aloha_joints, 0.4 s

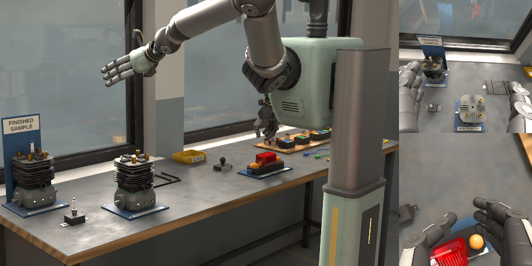R joints 105 66 -122 107 -61 -16 -119, 543 -414 138, 31 -11 -95, -37 -93 -1, 24, tips 0 -22 145, 23 20 146, 0 20 147, -23 20 146. L joints 40 138 -40 141 -13 -1 -145, 469 421 469, 86 -7 -50, -8 -100 0, 126, tips 0 76 145, 23 -74 147, 0 -74 147, -23 -74 147. Torso joints 768. Base. Camera -850 1506 661, 66 -72 -22, -73 -68 1
[0.702, 2.408, -0.705, 2.465, -0.219, -0.025, -2.534, 1.00, 0.000, 0.076, 0.145, 0.023, -0.074, 0.147, 0.000, -0.074, 0.147, -0.023, -0.074, 0.147, 1.835, 1.144, -2.137, 1.873, -1.059, -0.279, -2.085, 0.19, 0.000, -0.022, 0.145, 0.023, 0.020, 0.146, 0.000, 0.020, 0.147, -0.023, 0.020, 0.146, 0.768, 0.000, 0.000, 0.000]

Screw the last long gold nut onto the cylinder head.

[0.707, 2.405, -0.720, 2.457, -0.213, -0.019, -2.545, 1.00, 0.000, 0.076, 0.145, 0.023, -0.074, 0.147, 0.000, -0.074, 0.147, -0.023, -0.074, 0.147, 1.836, 1.136, -2.136, 1.878, -1.066, -0.283, -2.072, 0.19, 0.000, -0.022, 0.145, 0.023, 0.020, 0.146, 0.000, 0.020, 0.147, -0.023, 0.020, 0.146, 0.768, 0.002, -0.024, -0.049]
